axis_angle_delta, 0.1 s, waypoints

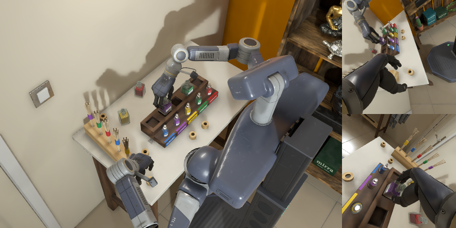R 481 -68 129, 0 -1 -100, 1 100 -1, 39, tips 15 18 124, 24 72 126, 6 72 125, -10 43 56, -22 42 50. L 304 260 147, 0 1 -100, -26 97 1, 55, tips 15 -12 125, 24 -82 126, 6 -82 125, -10 -40 66, -22 -39 59. Base. Camera -169 692 1382, 38 -47 -80, -77 -64 1

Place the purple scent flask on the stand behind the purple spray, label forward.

right position: 0.2 0.1 -0.3; rotation: 0.65 -0.24 0.72 0.7; gripper: 2.5; thumb: 0.2 1.6 -0.3; index: -0.1 -0.9 -0.2; middle: 0.0 -0.8 -0.2; ring: 0.0 0.0 0.0; little: 0.1 -0.1 0.1
left position: -0.1 0.1 0.0; rotation: -0.69 0.70 0.20 0.4; gripper: 5.5; thumb: 0.0 0.0 0.0; index: 0.0 0.0 0.0; middle: 0.0 0.1 0.0; ring: 0.0 0.0 -0.1; little: 0.0 0.0 0.0
base: 0.0 0.0 0.0
